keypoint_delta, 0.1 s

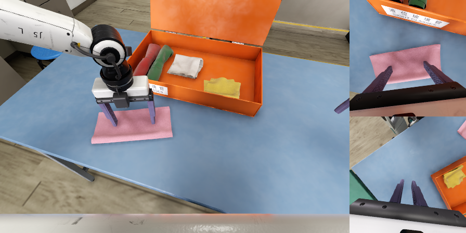R 358 263 193, 0 100 0, -55 0 83, 27. L -132 438 291, -1 100 0, 100 1 8, 111. Base. Head 0 55. Camera 460, 0 82 57, 100 0 0

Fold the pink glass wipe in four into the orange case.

R500500500 L500501500 B500500500
